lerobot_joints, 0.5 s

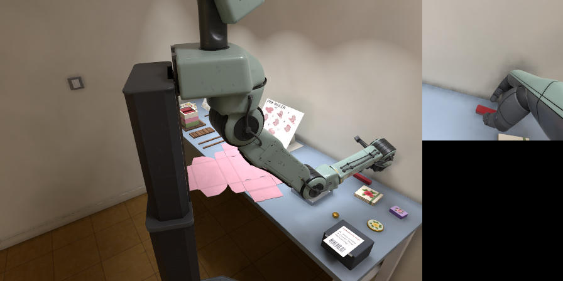R joints -11 37 67 23 -67 3, 773 260 82, -11 39 -91, 97 25 -1, 18, tips 20 30 149, 20 82 150, 8 52 90, -13 49 80. Torso joints 628. Base. Camera -63 -571 824, 11 86 -50, 99 -16 -5
{"j1.pos": -11.4, "j2.pos": 37.0, "j3.pos": 66.9, "j4.pos": 22.9, "j5.pos": -67.3, "j6.pos": 3.0, "grip.pos": 15, "thumb_x.pos": 20.0, "thumb_y.pos": 30.3, "thumb_z.pos": 148.5, "index_x.pos": 20.1, "index_y.pos": 81.6, "index_z.pos": 150.1, "middle_x.pos": 8.2, "middle_y.pos": 52.3, "middle_z.pos": 89.7, "ring_x.pos": -13.5, "ring_y.pos": 48.6, "ring_z.pos": 79.6, "t1.pos": 627.6, "forward.pos": 0.0, "left.pos": 0.0, "turn_left.pos": 0.0}

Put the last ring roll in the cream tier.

{"j1.pos": -11.6, "j2.pos": 38.8, "j3.pos": 58.1, "j4.pos": 23.9, "j5.pos": -60.4, "j6.pos": 0.2, "grip.pos": 15, "thumb_x.pos": 19.9, "thumb_y.pos": 29.9, "thumb_z.pos": 148.3, "index_x.pos": 20.0, "index_y.pos": 81.3, "index_z.pos": 150.1, "middle_x.pos": 8.3, "middle_y.pos": 52.8, "middle_z.pos": 89.8, "ring_x.pos": -13.5, "ring_y.pos": 48.6, "ring_z.pos": 79.3, "t1.pos": 627.6, "forward.pos": 0.0, "left.pos": 0.0, "turn_left.pos": 0.0}
